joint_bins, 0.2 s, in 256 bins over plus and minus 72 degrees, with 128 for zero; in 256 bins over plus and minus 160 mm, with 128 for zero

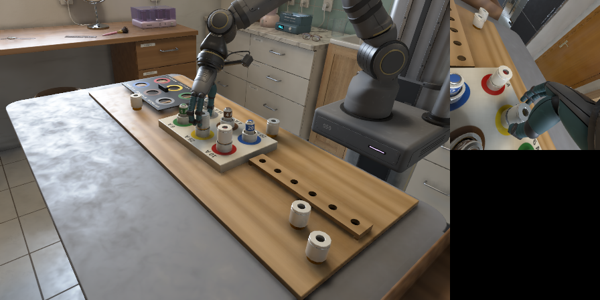R joints 33 31 7 91 38 41 -79, 541 -157 82, -1 -2 -100, 91 42 -2, 45, tips 13 10 104, 20 69 106, 6 68 105. Torso joints 499. Base. Camera 938 408 408, -55 -66 -52, -78 62 4

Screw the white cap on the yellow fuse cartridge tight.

129 146 133 98 116 161 106 130 128 132 128 128 126 128 128 125 128 128 128 128 128
